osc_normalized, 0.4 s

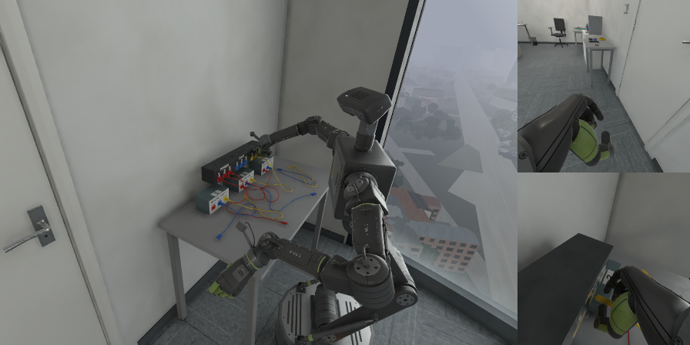R 489 -610 884, 38 -14 -91, -33 -94 0, 11, tips 16 28 106, 18 65 108, 7 44 67, -10 41 59, -22 41 52. L 477 426 912, 60 -22 -77, -34 -94 0, 12, tips 17 -28 106, 18 -66 108, 7 -44 74, -10 -41 66, -21 -39 60. Base. Camera 289 983 1609, 11 -88 -46, -99 -15 5

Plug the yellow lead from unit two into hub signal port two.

[-0.072, 0.027, -0.004, -0.001, -0.001, -0.063, 0.81, 0.001, 0.024, 0.001, 0.000, 0.000, 0.000, -0.006, 0.000, 0.025, 0.001, -0.010, 0.034, 0.001, -0.009, 0.024, 0.000, 0.000, 0.000, 0.000, 0.000, 0.000, 0.75, 0.000, 0.000, 0.000, 0.000, 0.000, 0.000, 0.000, 0.000, 0.000, 0.000, 0.000, 0.000, 0.000, 0.000, 0.000, 0.000, 0.000, -0.001]
